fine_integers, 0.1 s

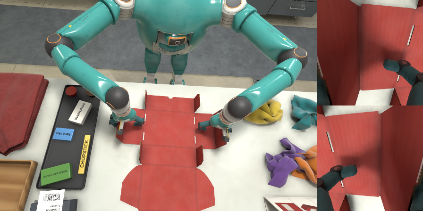R 551 -185 11, 2 7 -100, -3 -100 -7, 42, tips 0 -30 129, 12 29 131, -12 30 131. L 560 172 10, 0 -7 -100, -3 -100 7, 43, tips 0 31 130, 12 -30 131, -12 -30 131. Base. Camera 807 -104 742, -44 6 -90, -2 100 7
55117,-18493,1108,-30663,501,-233,4218,0,-2981,12907,1152,2941,13099,-1151,2953,13115,55962,17152,1014,30738,-430,37,4327,0,3066,12996,1152,-2976,13106,-1152,-2967,13077,0,0,0

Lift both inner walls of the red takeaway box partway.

55154,-17922,2637,-31066,498,-266,4120,0,-2974,12909,1151,2844,12998,-1151,2864,13022,55904,16626,2556,31173,-433,-40,4259,0,3059,12999,1152,-2951,13082,-1151,-2940,13071,-3,-11,1
